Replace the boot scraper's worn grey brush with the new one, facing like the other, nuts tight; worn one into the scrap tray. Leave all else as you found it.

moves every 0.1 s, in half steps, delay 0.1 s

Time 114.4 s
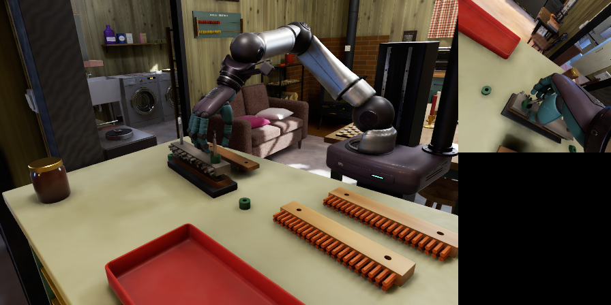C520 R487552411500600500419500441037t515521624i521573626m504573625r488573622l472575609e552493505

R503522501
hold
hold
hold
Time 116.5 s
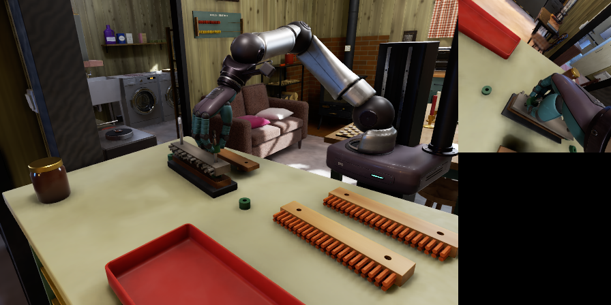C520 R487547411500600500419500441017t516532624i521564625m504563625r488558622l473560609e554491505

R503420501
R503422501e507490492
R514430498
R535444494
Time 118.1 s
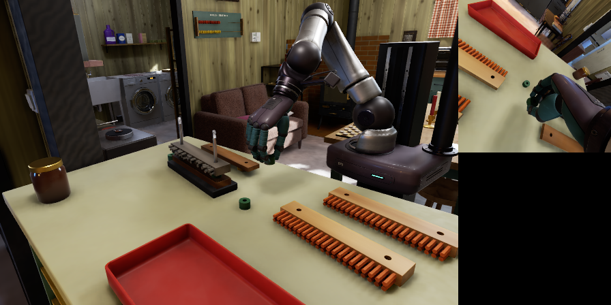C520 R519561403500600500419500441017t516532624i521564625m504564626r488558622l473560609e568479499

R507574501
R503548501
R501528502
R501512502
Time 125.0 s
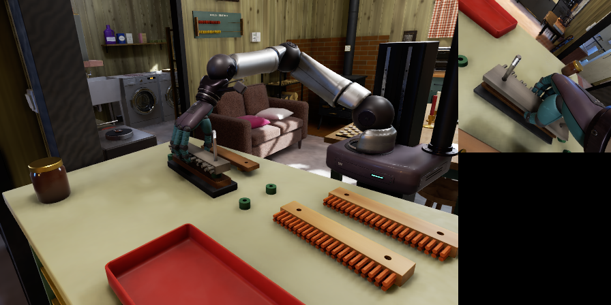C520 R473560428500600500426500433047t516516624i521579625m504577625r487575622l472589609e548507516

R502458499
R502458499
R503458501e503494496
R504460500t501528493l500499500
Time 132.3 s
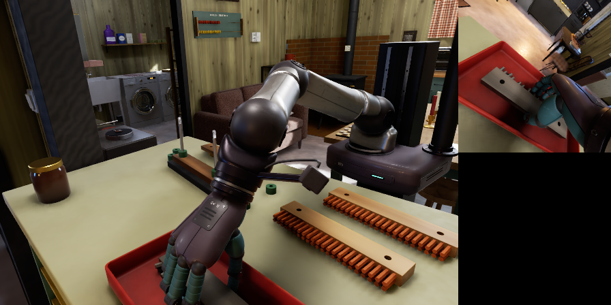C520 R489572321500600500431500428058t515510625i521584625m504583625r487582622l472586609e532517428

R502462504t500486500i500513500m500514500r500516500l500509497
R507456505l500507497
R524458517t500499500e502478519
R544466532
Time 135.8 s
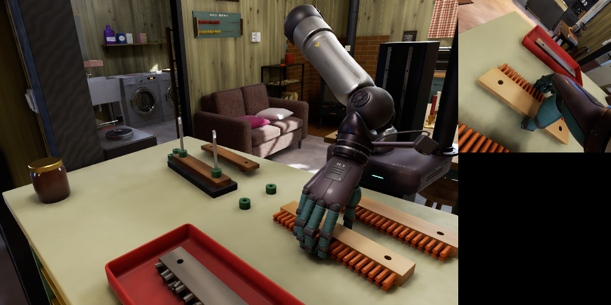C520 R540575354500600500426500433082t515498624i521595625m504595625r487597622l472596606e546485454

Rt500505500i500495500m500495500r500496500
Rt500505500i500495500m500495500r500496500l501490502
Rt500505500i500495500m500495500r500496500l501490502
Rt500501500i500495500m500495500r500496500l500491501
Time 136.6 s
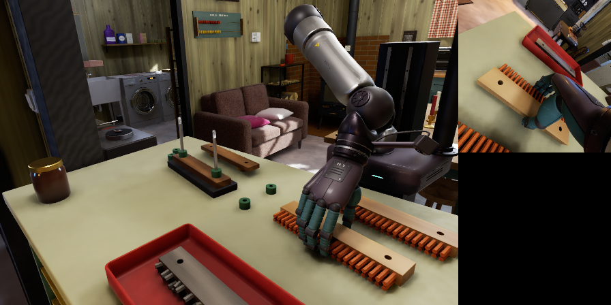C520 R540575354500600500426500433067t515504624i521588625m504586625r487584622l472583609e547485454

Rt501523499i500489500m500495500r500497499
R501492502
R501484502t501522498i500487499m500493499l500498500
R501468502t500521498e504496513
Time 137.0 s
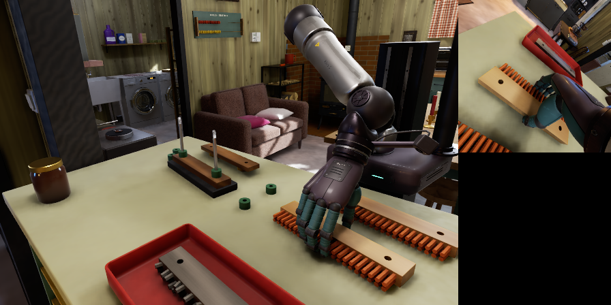C520 R540575354500600500426500433064t516507625i521587625m504586625r487584621l472583609e547485454

R500448504e508490521
R494420510t500522498e516482534
R487394515e524476546
R474382530e526476559
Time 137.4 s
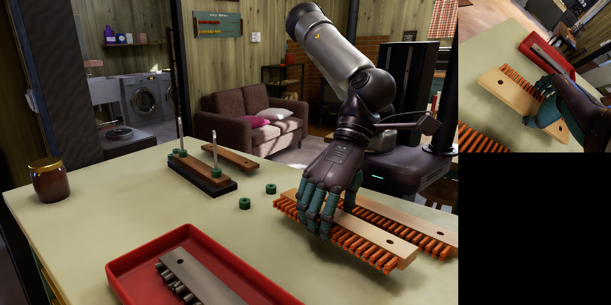C520 R539563355500600500426500433064t516507625i521587625m504585625r487584621l472582609e549482460

R463380542e522480569
R448390558e517488576
R436400570e512498581
R425418580e505508584
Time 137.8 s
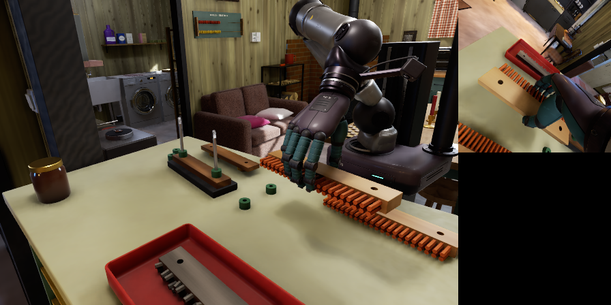C520 R531544363500600500426500433064t516507625i521587625m504585625r487584621l472582609e553480472

R418432588e500516584
R413446592e495522582
R411456596e493526579
R409468597e492532575
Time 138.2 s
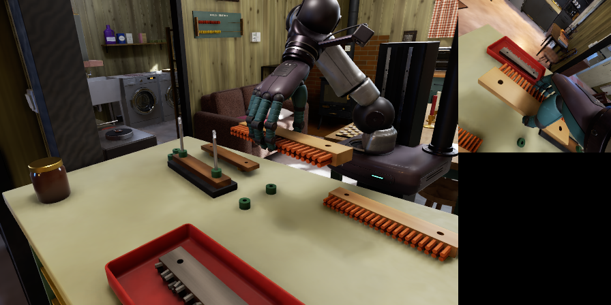C520 R517534379500600500426500433064t516507625i521587625m504585625r487584621l472582609e553483487

R406476600e492536571
R406484600e492538566
R406490600e489540561
R406494600e489542556
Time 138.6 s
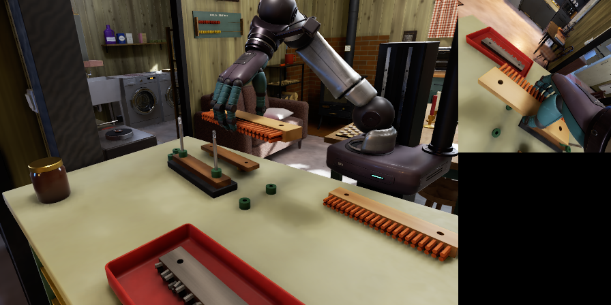C520 R500531396500600500426500433064t516507625i521587625m504585625r487584621l472582609e551489499

R406498600e488542550
R408500599e488544545
R410502599e488542539
R413506592e487542533
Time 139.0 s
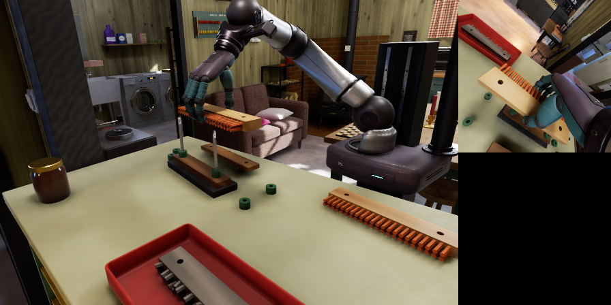C520 R484531413500600500426500433064t516507625i521587625m504585625r487584621l472582609e549497507

R422508584e486538527
R442512563t499522498r501497500
R461514543
R482516522
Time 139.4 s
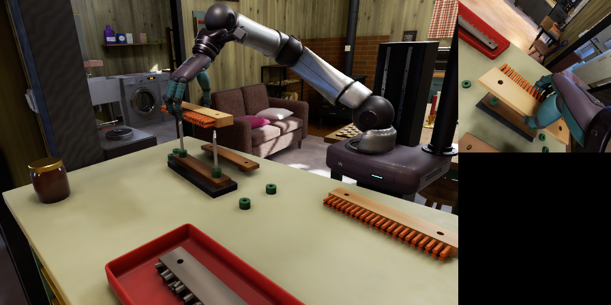C520 R472533425500600500426500433064t515507624i521587625m504585625r488584621l472582609e547503511

R494512510
R501506502
hold
hold
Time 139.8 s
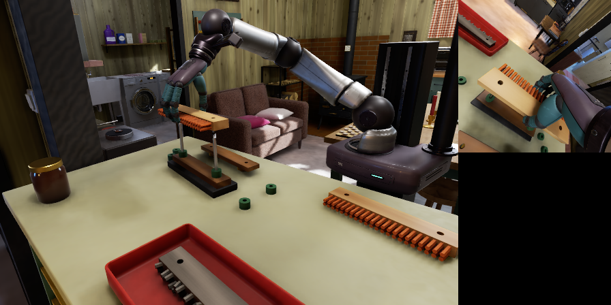C520 R471535426500600500426500433064t515507624i521587625m504586625r488584621l472582609e547504512

hold
hold
R504498498
R505498497
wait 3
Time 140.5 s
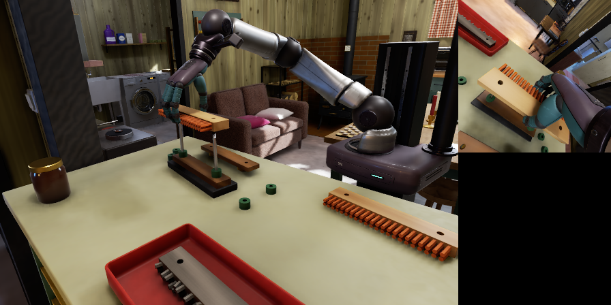C520 R471535426500600500426500433064t515507624i521587625m504586625r488584621l472582609e547503512

R502500499500502500500
R502502499499502498500
R504504498501502497500
R504506500t501522498i499488500
R504506500
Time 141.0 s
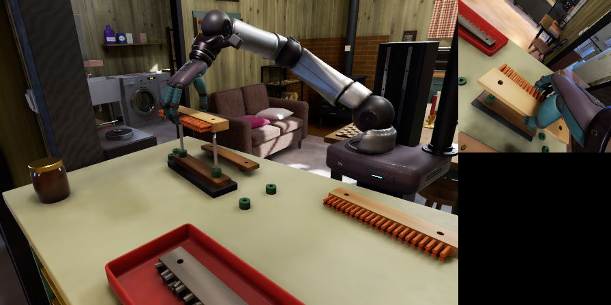C520 R471536426501600500425501434064t515507624i521587625m504586625r488584621l472582609e547503511

R503506501
R503506501
R503506501
hold
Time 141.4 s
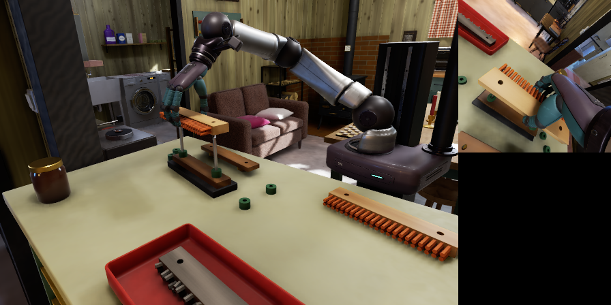C520 R472537426501600500425501434064t515507624i521587625m504586625r488584621l472582609e547504512

hold
hold
hold
R502500499
R501504502
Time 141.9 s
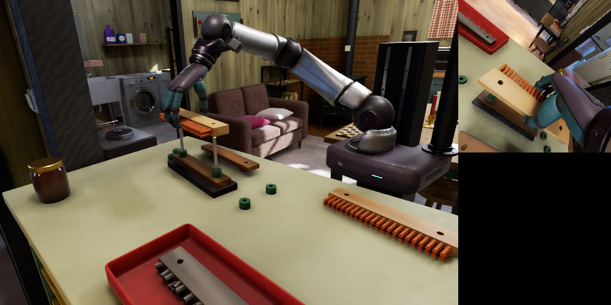C520 R472538426501600500425501434064t515507624i521587625m504586625r488584621l472582609e547504512

R501510502
R503516501
R503518501
R502518499e494514505
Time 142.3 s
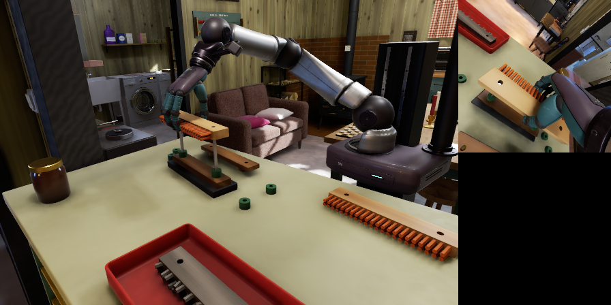C520 R471541426501600500425501434064t515507624i521587625m504586625r488584621l472582609e547505512

R502512499e495512503
Re496508502
hold
hold
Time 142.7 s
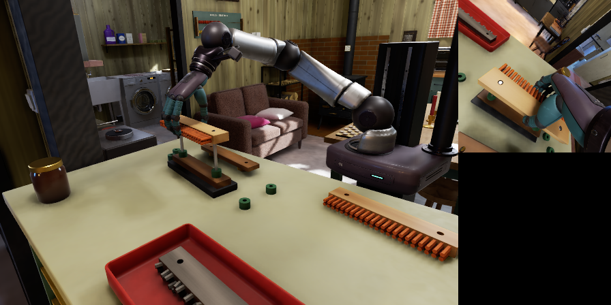C520 R471543426501600500425501434064t515507624i521587625m504586625r488584621l472582609e546506513

R504506500
R504516500500498500500
R503526501
R502530499
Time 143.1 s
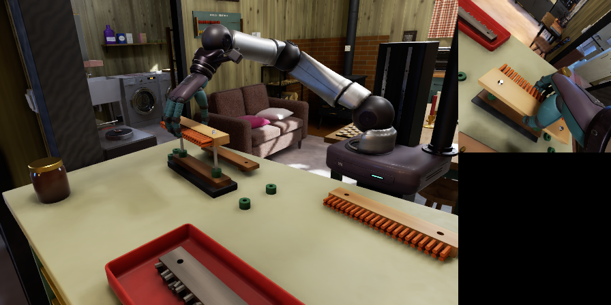C520 R471545426501600500426501433064t515507624i521587625m504586625r488584621l472582609e546507513

R502532499
R504532500
R504532500
R504534500
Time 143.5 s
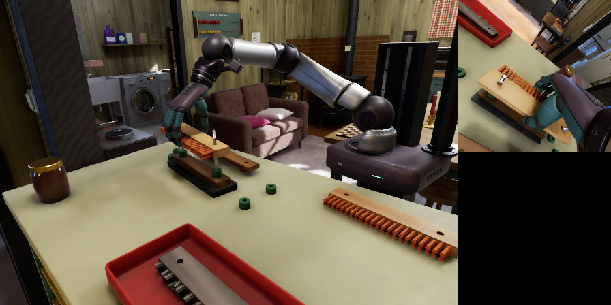C520 R471550426501600500426501433064t515507624i520587625m504586625r488584621l472582609e546508514

R502538499e493520508
R502534499
R504540498
R504532498
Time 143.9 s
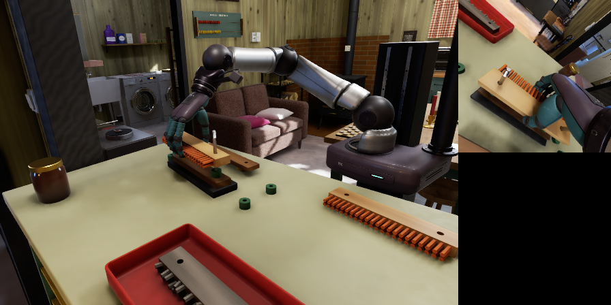C520 R471557426501600500426501433064t515507624i520587625m504585625r488584621l472582609e545511515

R504528500t502522498r499497501
R504526500
R503524501
hold
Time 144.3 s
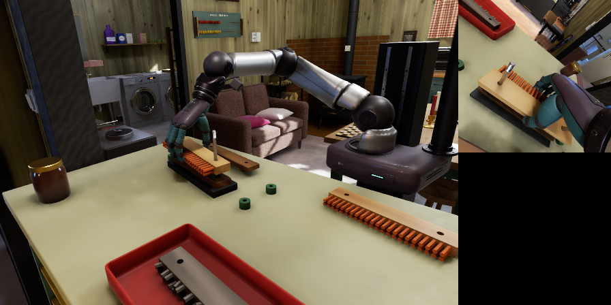C520 R471561426501600500426501433064t515507624i520587625m504585625r487584622l472582609e545512516

hold
hold
hold
hold
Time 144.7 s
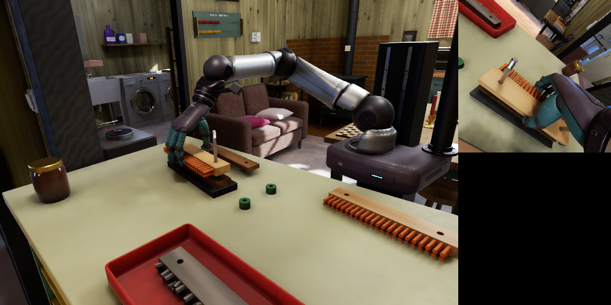C520 R471562426501600500426501433066t515506624i520588625m504586625r487584623l472582609e545512516

Rt500511500i500494500m500497500r500499500
R504496498t499500500i500500501m500499500r500500501
Rt500498500i500502500m500502500r500502500l500502500
R502494499t500496500i500504500m500504500r500504500l500505500
R503484501t500493500i500508500m500509500r500510499l500512498
R503468501i500506500l500511498
R503436501t500497500m500504500r501506499e505482493
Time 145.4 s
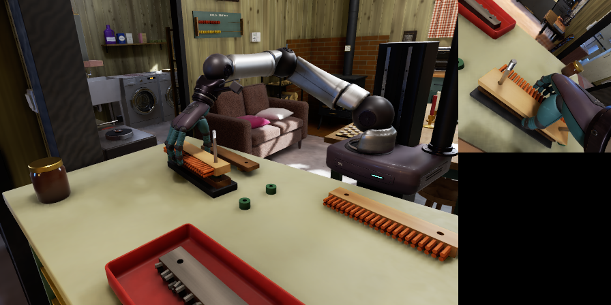C520 R471560426501600500426501433080t515499624i520595626m504594625r487593622l472593608e545511516

R505408497l500503499e507474488
R516386492500502500500i501499500e514460482
R537380485e521450479
R564392472500504500500e532442484
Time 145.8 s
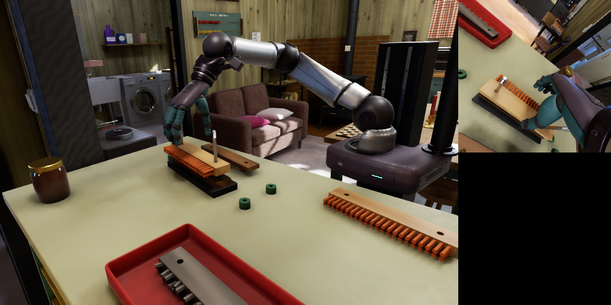C520 R473543425501600500425501434081t515499624i521594626m504594625r488595622l472596607e547505513

R590414461500506500500e543440488
R612446451500506500500e549440492
R623474446500506500500e552444493
R626500444500508500500e550450494
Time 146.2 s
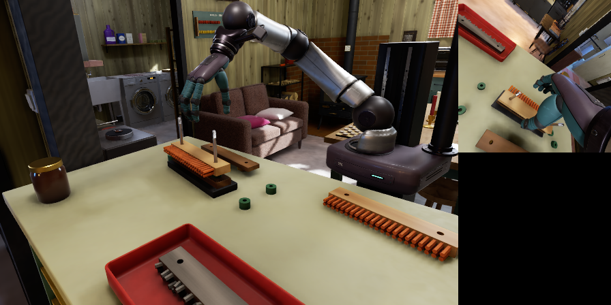C520 R490531417501600500423501436081t515499624i521594626m504594625r488595622l472596607e555495511

R624522445500508500500e547454491
R615550449500508500500e541460489
R604574453e532464484
R584598462500504500500e522472481
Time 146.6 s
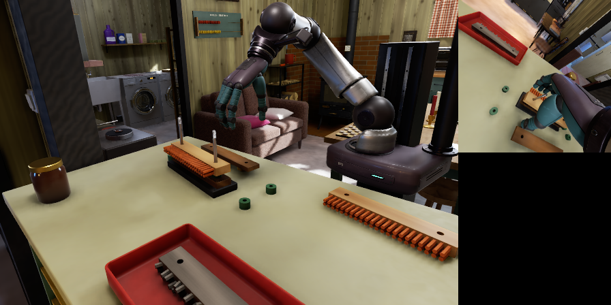C520 R510538408500600500420500440081t515499624i521594626m504594625r488595622l472596607e563488509

R566614471500504500500e511476477
R545620483e500482473
R528614489e492486470
R515592495e490490474
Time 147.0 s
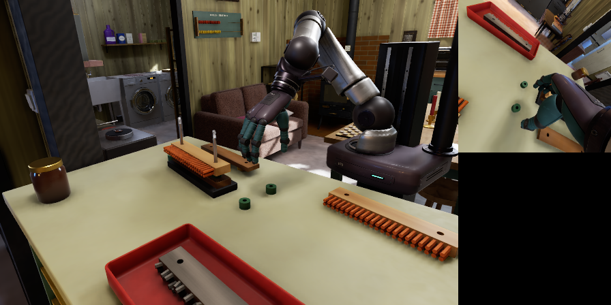C520 R519558404500600500419500441081t515499624i521594626m504594625r488595622l472596607e563484505

R508566498e490494478
R504540500e492496488
R503524501
hold
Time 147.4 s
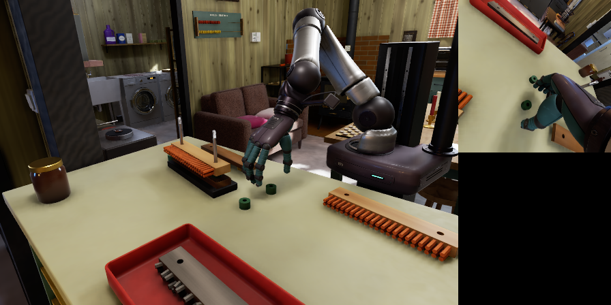C520 R520568403500600500419500441081t515499624i521594626m504594625r488595622l472596607e562483501

hold
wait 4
R499500503
hold
hold
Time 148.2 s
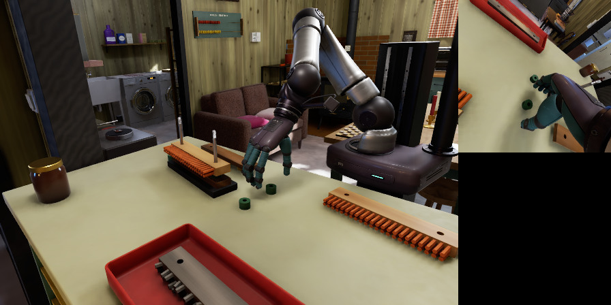C520 R520568403500600500419500441081t515499624i521594626m504594625r488595622l472596607e561483501

hold
hold
R501512502t500512500i500489500m500488500r500489500l501490503
R502524504l501489503
R502534504t500511500i500490500m500488500r500489500l500490502
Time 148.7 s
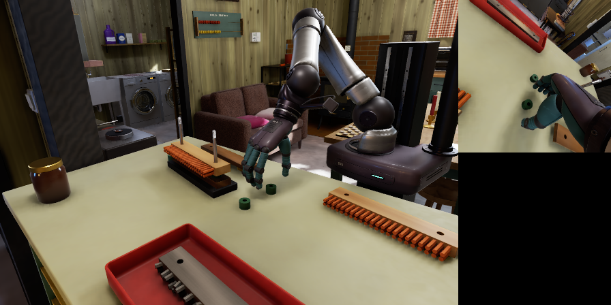C520 R519570404500600500419500441063t515507625i521586626m504585625r488586622l473588609e561483501

R502534504498500501500t500510500i500489500m500488500r500488500l500488500
R501524502t500510500i500489500m500493500r500489500l500490500
Rt500509500i500495500m500495500r500495500l500497500
Rt500503500i500497500m500497500r500497500l500498500
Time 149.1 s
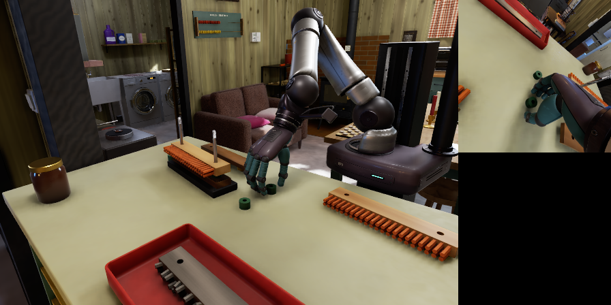C520 R519575404500600500419500441041t515519625i521574626m504575625r488575622l473577610e560483499

R501500502t500499500i500498500m500499500
Rt500505499i500495499m500498500
Rt500502500i500499500m500499500
Rt500511500i500494500m500488500r500489500l500490500
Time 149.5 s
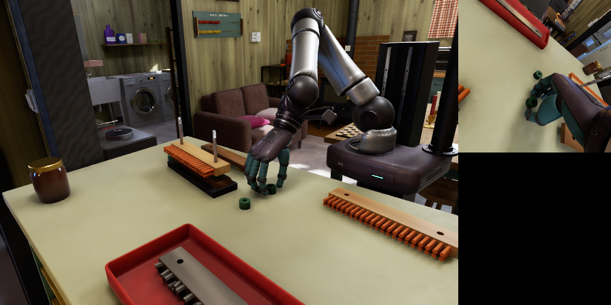C520 R519575404500600500419500441035t515522624i521571625m504573625r488573622l473576609e560483499

Rt500510500l500489500
Rt500505500i500494500m500495500r500494500l500494500
Rt500504500i500494500m500497500r500497500l500497500
Rt500503499i500498499m500498499r500496500l500496500
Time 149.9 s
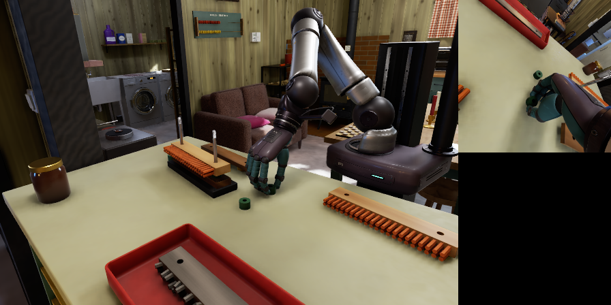C520 R519575404500600499419500441021t515529625i521565626m504564626r488564622l472566610e560483499

Rt500508498i499497499
R503496501t501509497i499497498
R503490501t500510497i500494499m501496499r500498500l500497500
R501476502e505502511
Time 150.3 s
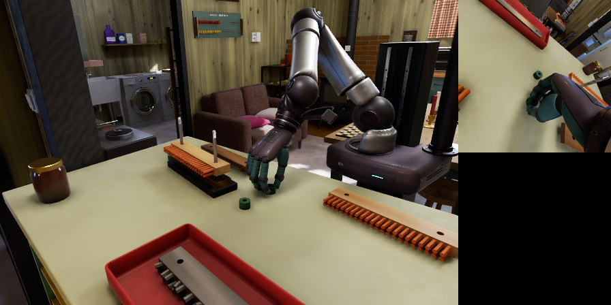C520 R520574404500600499419500441018t516531624i521565625m504564625r488559622l472562610e560483499

R501460502t500508498e510502515
R498434501e516502524
R496406502i499494498e523502529
R490382503e522506532
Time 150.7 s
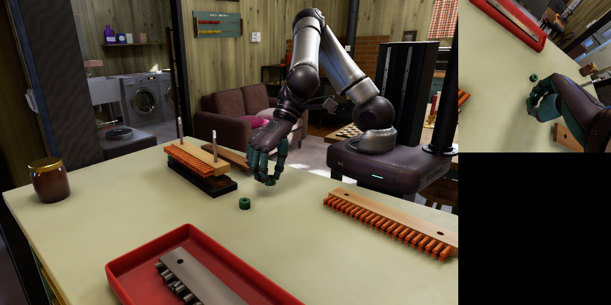C520 R519565404500600499419500441018t515531624i522564626m504563626r488559622l472560610e563483503

R483370506e515510531
R469368508t501510497m500495498e504512522
R452374512t501512497i500493498e493512512
R430392516t501513496e480514501
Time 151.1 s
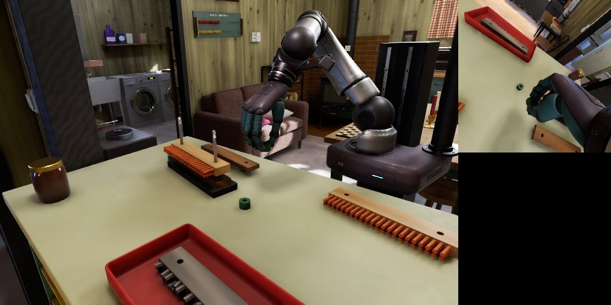C520 R514542405500600499419499441018t516531624i521564625m504563625r488559622l472560610e564485507

R406416521e466518494
R391446523e457524489
R386476526e450528488
R404502522e455530490
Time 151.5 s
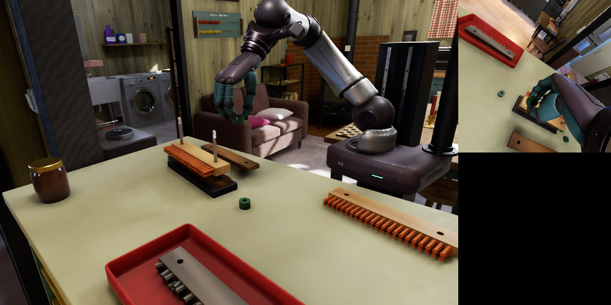C520 R497531409500600499419500441017t516531624i522564625m504563625r488559622l472560610e558489506

R430518516
R460522510
R485518505
R496512502
